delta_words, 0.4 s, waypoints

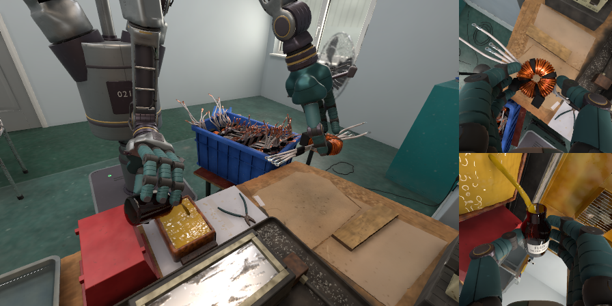R -170 391 383, 33 27 -90, 54 -84 -5, 62, tips 0 -44 231, 37 39 234, 0 46 234, -37 46 234. L 322 282 608, 47 88 -8, -37 11 -92, 113, tips 0 68 232, 37 -47 235, 0 -73 235, -37 -68 235. Camera 558, 3 51 86, 100 -6 0

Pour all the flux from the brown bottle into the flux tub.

R right 6 down 3 away 3 tipnear 3 ccw 1 tipleft 5 close 15t500518495i500490497m500491498r500491498 L left 1 up 4 tipaway 0 close 15t500479498i500514498m500511500r500509500
